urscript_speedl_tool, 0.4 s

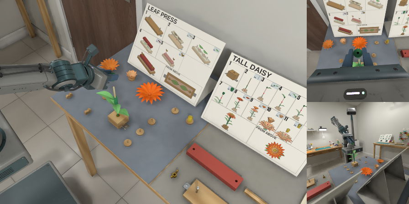R -141 710 695, 50 61 61, 78 0 -63, 24. Camera 1793, 0 78 63, 100 0 0

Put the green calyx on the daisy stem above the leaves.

speedl(in_tool([-0.034, -0.001, 0.022, 0.00, 0.01, -0.01]), a=5)
rq_move(222)
